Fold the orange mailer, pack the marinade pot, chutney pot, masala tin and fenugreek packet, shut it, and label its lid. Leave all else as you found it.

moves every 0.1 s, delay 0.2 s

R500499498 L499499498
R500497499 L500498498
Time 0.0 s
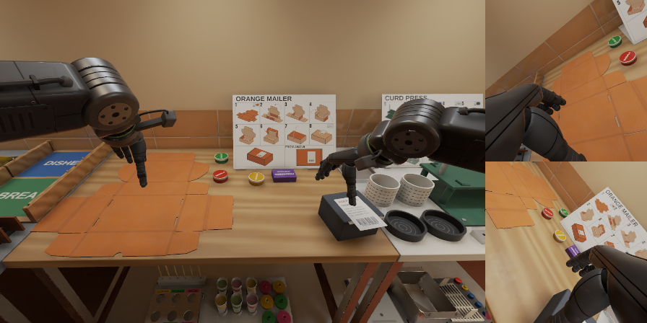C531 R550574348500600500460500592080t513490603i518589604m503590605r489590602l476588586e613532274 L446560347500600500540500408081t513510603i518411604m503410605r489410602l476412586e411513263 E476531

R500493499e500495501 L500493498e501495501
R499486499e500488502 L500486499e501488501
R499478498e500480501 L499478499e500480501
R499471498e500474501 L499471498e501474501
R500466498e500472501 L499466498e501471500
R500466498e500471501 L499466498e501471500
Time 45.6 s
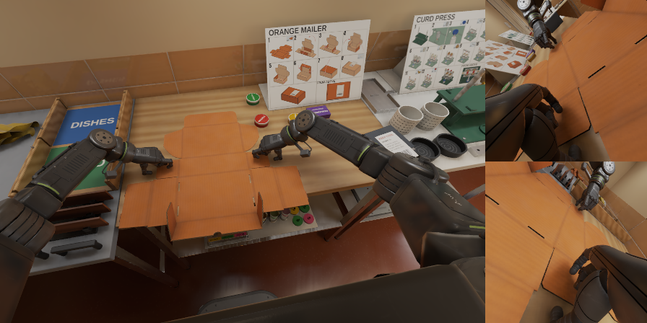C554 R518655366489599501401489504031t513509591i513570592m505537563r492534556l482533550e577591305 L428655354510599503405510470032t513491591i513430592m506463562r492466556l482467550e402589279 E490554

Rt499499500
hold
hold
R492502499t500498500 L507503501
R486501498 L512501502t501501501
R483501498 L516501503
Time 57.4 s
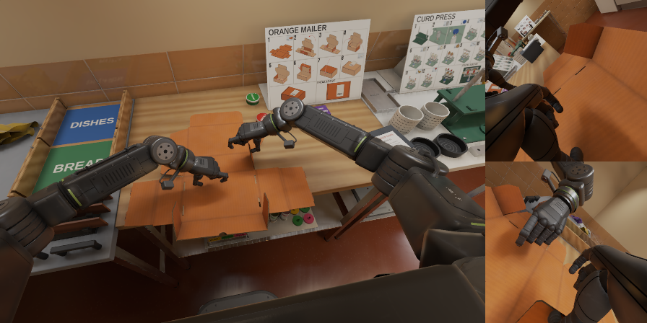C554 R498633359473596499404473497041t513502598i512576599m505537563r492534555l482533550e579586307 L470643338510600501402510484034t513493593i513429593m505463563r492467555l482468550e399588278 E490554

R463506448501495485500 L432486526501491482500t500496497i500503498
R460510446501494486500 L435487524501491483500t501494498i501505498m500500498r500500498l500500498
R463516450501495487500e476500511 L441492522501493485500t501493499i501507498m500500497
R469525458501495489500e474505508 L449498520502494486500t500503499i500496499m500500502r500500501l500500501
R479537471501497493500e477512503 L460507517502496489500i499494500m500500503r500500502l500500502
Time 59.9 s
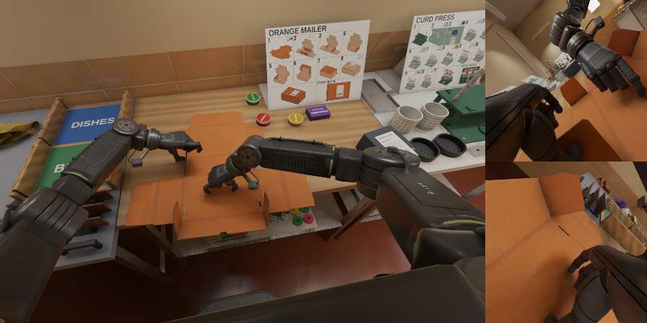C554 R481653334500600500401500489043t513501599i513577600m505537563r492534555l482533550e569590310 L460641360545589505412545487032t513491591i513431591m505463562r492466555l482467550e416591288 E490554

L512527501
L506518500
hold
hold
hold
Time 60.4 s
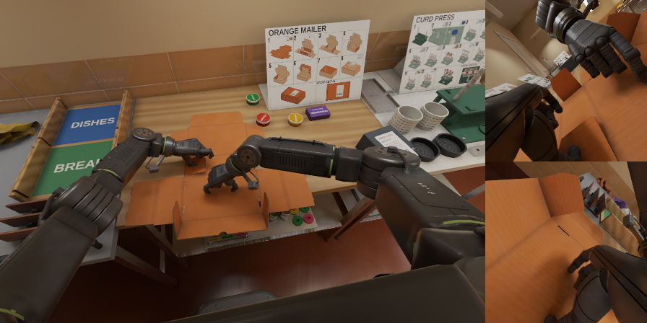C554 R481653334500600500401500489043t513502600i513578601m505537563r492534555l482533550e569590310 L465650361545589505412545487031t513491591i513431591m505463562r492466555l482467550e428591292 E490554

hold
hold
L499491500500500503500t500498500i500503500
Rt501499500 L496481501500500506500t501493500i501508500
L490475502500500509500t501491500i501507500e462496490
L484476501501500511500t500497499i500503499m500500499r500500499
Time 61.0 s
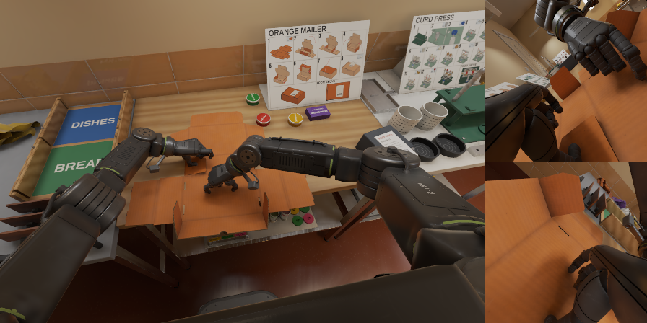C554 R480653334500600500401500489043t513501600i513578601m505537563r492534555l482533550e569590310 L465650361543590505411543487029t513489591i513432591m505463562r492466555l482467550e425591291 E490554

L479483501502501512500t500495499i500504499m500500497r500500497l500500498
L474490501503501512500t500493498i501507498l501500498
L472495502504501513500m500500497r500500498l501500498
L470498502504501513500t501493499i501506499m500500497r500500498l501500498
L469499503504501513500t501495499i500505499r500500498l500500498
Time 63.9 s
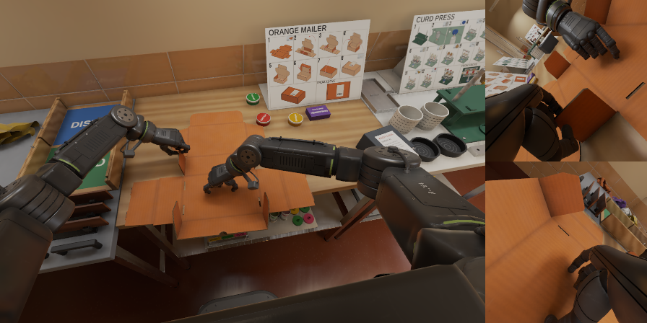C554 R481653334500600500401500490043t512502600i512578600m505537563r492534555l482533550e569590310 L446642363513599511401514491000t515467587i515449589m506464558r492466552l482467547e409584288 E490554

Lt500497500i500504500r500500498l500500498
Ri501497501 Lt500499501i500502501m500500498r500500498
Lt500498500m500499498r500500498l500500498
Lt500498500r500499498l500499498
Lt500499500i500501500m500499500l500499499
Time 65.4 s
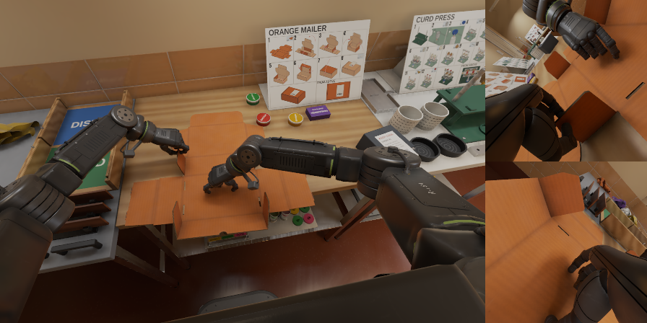C554 R481653334500600500401500490043t512501599i512578600m505537563r492534555l482533550e569590310 L446642364513599512401514491000t515465588i516452590m506462554r491465549l482466544e409584288 E490554

hold
Rt498502500i501497501 L503495491501500500500
L505489482503500500500
L505485472507500501500e459500469
Rt498501500 L505485465511500501500t501497499r500499499e455499462
L505489461514500501500t501496499i501503499l500500499
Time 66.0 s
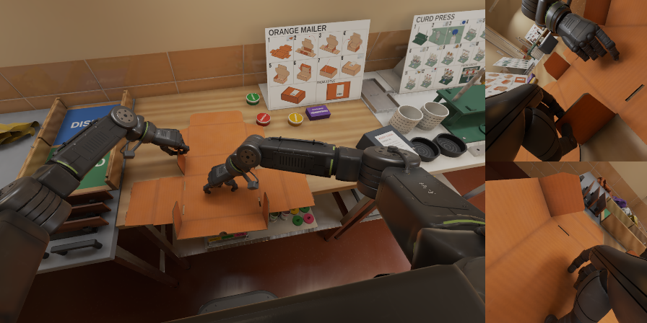C554 R481653334500600500401500490043t512502600i513578600m505537563r492534555l482533550e569590310 L446641361512598513401513491000t515466589i516453590m506462554r491465549l482466544e403585284 E490554

L505494459516500501500t501496498i501504498m500500499
L505500459514500501500t501495498i501505498r500500499
L505506460511501500500t501494497l500499499
L506511463507501500500i501506497m500500499
L505514468t501494497i501505498
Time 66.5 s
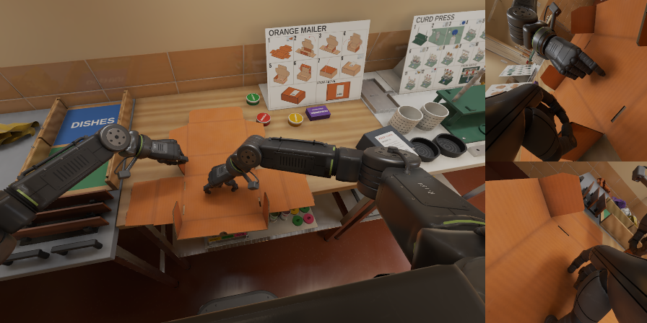C554 R481653334500600500401500490043t512501600i513577601m505537563r492534555l482533550e569590310 L448638347509595531401512493000t515464589i516454590m506462553r491464548l482465543e389585268 E490554

L504515474
L503514480r500499499
L502510487i500505498
Li500506498
Lt500496498i500504499m500499499
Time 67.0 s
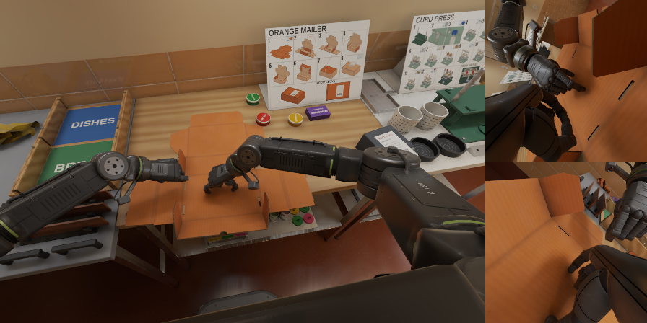C554 R481653334500600500401500490043t512501600i513577600m505537563r492534555l482533550e569590310 L450643337510593535401513494000t515463589i517455590m506462553r492464547l481465543e385586261 E490554

Lt500499500i500500501
Lm500500502r500501501l501501501
Lt500499499m500501503r500501502l501501502
Li500501499m500501504r500501503l501501503
R500500500500500500500
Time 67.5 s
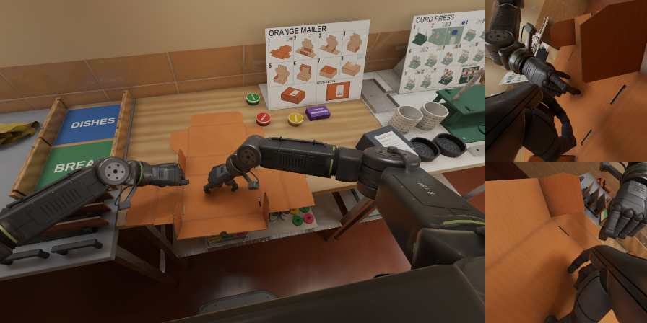C554 R481653334500600500401500490043t512501600i513577600m505537563r492534555l482533550e569590310 L450644336510593535401513494000t515464590i516454591m506462554r492464548l482465543e385587261 E490554

Lr500501502
Ri501498501 Lt500498500m500500501
hold
hold
R502505498t501499500 L500486506496500500500
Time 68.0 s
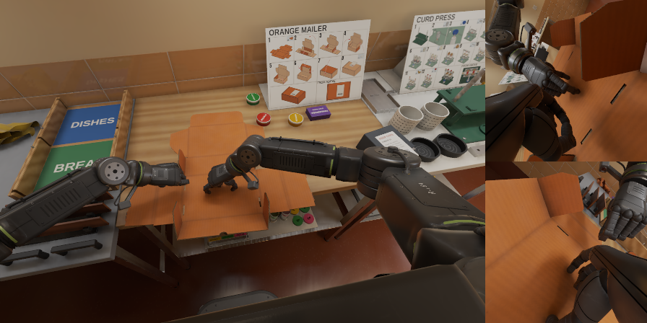C554 R481653334500600500401500490041t511503600i514576601m505537563r492534555l482533550e569590309 L450644335510593535401513494000t514464590i516454591m506463556r492465551l482466546e385586260 E490554

R503509498500499499500 L499474514492500499500t500503500i500498500m500500501r500500501l500500501
R503510498t502498500i499500500 L498467523490500499500t500511501i499491501m500501503r500501502l501501502
L497470530489500498500t499515499i498486500m500500504r500501504l500501503
Rt503498500 L496478537490500499500t499515501i498488500m500500505l500501503
Rt504498501i500500501 L495486542491500499500
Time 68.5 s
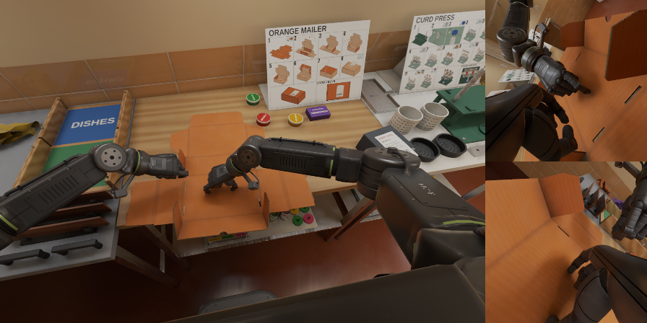C554 R481653334499600501401500489041t510502599i512576600m505537563r492534555l482533550e569590310 L449636341511596527401513493006t514473590i515445592m506464559r492466553l482467548e387584266 E490554

Ri501501501 L495491545492500499500t500505500r500500501
R503509499t505497501 L495494545492499499500l500500501
L496498541493499500500
L497503535494499500500
Rt505496501 L498511525
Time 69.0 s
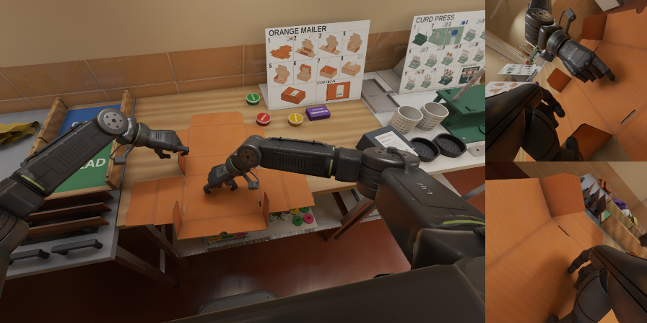C554 R481653334500600501401500489041t511503599i513577600m505537563r492534555l482533550e569590310 L447632357513598515401514491019t514483590i514439591m506463563r492467555l482467550e398583281 E490554

Ri500501501 L499519516498500500500
Ri500502501 L499526508
L500528503
Rt506495500 L500522501
L501513500
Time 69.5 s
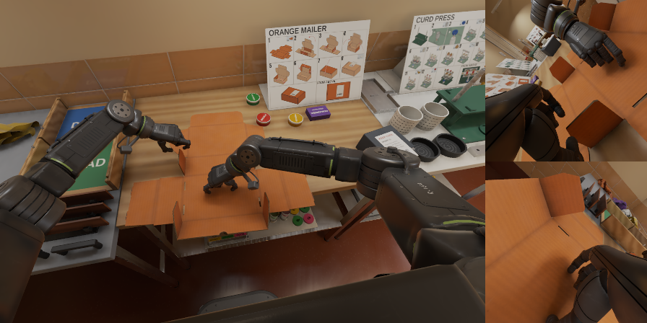C554 R481653334500600501401500488041t511503600i513577601m505537563r492534555l482533550e569590310 L446639363513598512401514490019t514483590i514439591m506463563r492467555l482467550e408584287 E490554

hold
Rt507495500 Lt500498500i500503500
Ri500503501 Lt501495500i501505500
hold
Li500505500
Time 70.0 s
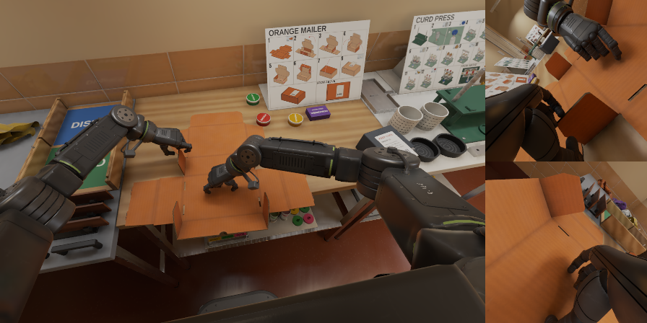C554 R481653334500600501401500488043t512501599i513577601m505537563r492534555l482533550e569590310 L446642364513598512401514490016t514481590i514441591m506463561r492467555l482467550e409585288 E490554

Ri499503500 L500503499t500498500i500505500
Lt500498500i501505500
Lt500498500i501505500
Rt506497500 Lt500497500i500505500
Lt500497500i500505500
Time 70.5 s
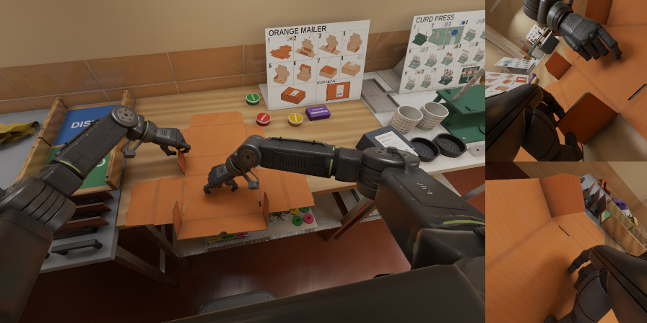C554 R481653334500600501401500488043t513501599i513577600m505537563r492534555l482533550e569590310 L446642364513598512401514490007t515476590i515449592m506463560r492467555l482467550e409585288 E490554

Lt500496500i500505500
Li501505500
Rt505498500i500503501 Lt500496500i500499500
Lt500496500i500499499
Rt505499500 Lt500496500
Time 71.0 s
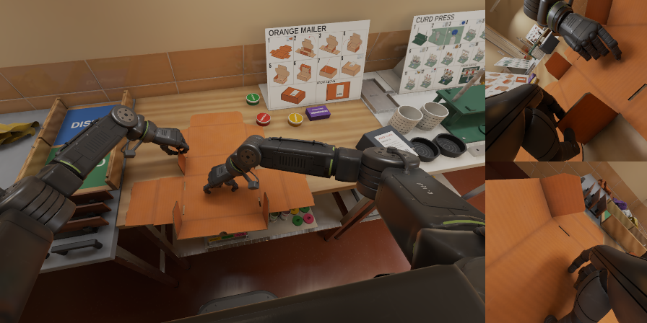C554 R481653334500600501401500488044t513501599i513577600m505537563r492534555l482533550e569590310 L446642364513598512401514490000t515471590i516454592m506464560r492467555l482467550e409585288 E490554

Lt500496500
Lt500496500
Rt504500501 Lt500496500
Lt501498498i501504498m499500502
Rt504500501 Lt501491493i502511494m499500500r500499498l500500498
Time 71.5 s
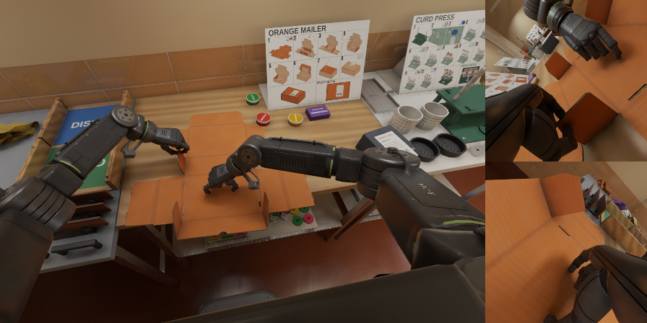C554 R481653334499600501401499488043t513501599i513578600m505537563r492534555l482533550e569590310 L446642364513598512401514490000t515466591i515452592m506464560r492467555l482467550e409585288 E490554

Lt503484488i504516489m500500498r500500497l501500498
Lt503482487i503516488m500500498l501500498
Rt503500500i499501501 Li503516488m500500498r500500498l501500498
Lm500500498r500500498
L500502498m500500498r500500498l500500498
Ri500501501 L501499495m500500498r500500498l500500498e493498497
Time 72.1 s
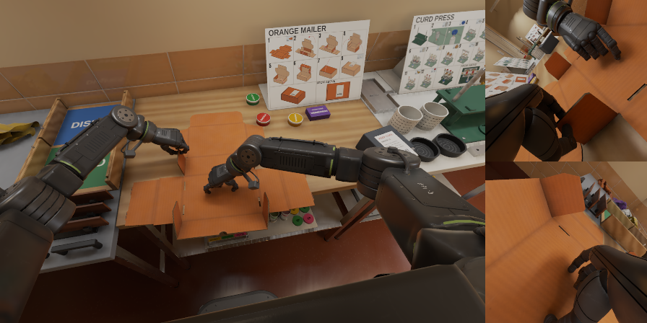C554 R481653334500600501401500488043t513502599i512578601m505537563r492534555l482533550e569590310 L446642364513598512401514490000t514466590i516454591m505463557r492466551l483467547e409585288 E490554

L501496491
Rt502501501 L502493486501500500500m500500498r500500498l500500498
Ri500500501 L502491482503500500500
L503491477505500501500
Rt501501500 L503491475508501501500m500499498r500499499l500499499
L504493471510501501500
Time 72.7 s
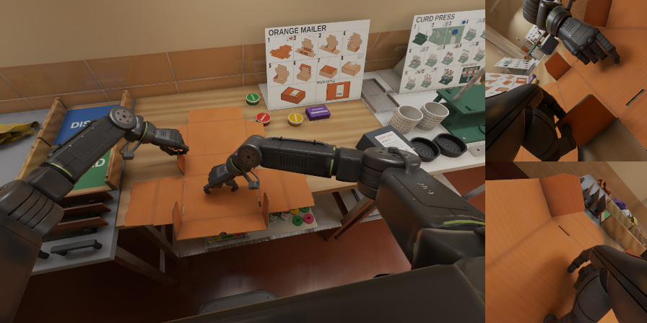C554 R481653334500600500401500488043t513502600i513578601m505537563r492534555l482533550e569590310 L446640360512598514401514490000t513466590i516454591m505463554r492467549l482467544e402584283 E490554

L504495467512501501500
Rt500501500i499499500 L504499464513500501500
L504503463512501501500t506482488i504517487r499499499l500499499
L504507464510501500500
Rt500501500 L505511466506501500500
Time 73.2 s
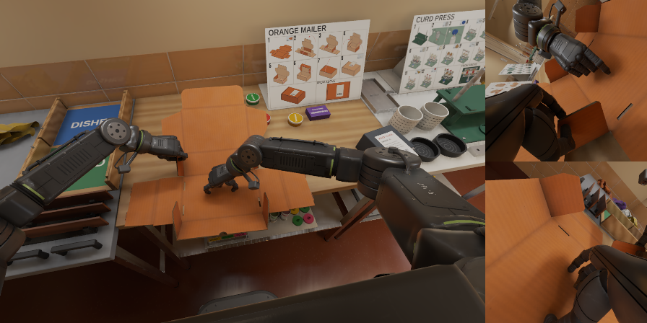C554 R481653334500600500401500489043t513502599i513579600m505537563r492534555l482533550e569590310 L448636351510595529401513492000t513465589i516454592m505462552r492466548l482466543e390585271 E490554

L505515469e487501478
Ri500498501 L504518472
L504519477
L503518482
Ri501498502 L503513488
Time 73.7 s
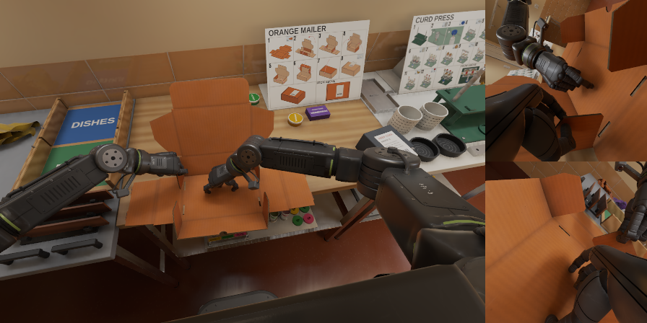C554 R481653335500600501401500489043t512502599i512578600m505537563r492534555l482533550e569590310 L449640340510593536401513493000t514465589i516454592m505462552r491465547l482465543e385586263 E490554

Rt500502501 L501509494t505483490i504518486r500499500
hold
Ri501498501
hold
Ri501497501
